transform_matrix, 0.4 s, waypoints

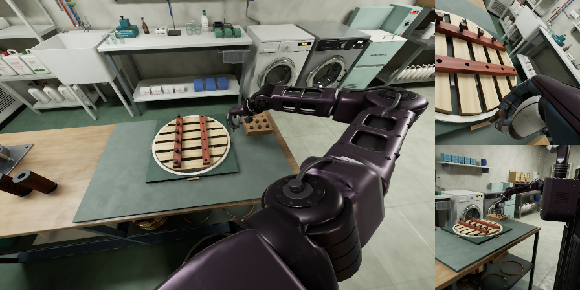R 423 -392 128, 0 -1 -100, 98 18 0, 10, tips 12 29 104, 20 52 105, 5 51 105, -8 34 48, -18 34 44. Base. Head -38 52. Camera 109 -50 570, 49 -38 -78, -62 -78 0
matrix: -0.181 0.984 0.001 0.423 0.984 0.181 -0.006 -0.392 -0.006 0.000 -1.000 0.128; gripper: 0.010; thumb: 0.012 0.029 0.104; index: 0.020 0.052 0.105; middle: 0.005 0.051 0.105; ring: -0.008 0.034 0.048; little: -0.018 0.034 0.044
base: 0.000 0.000 0.000
head: -0.668 0.900

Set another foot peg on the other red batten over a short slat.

matrix: -0.393 0.919 -0.006 0.403 0.919 0.393 0.002 -0.284 0.004 -0.004 -1.000 0.128; gripper: 0.000; thumb: 0.014 0.042 0.100; index: 0.019 0.044 0.103; middle: 0.005 0.045 0.102; ring: -0.008 0.035 0.048; little: -0.018 0.035 0.043
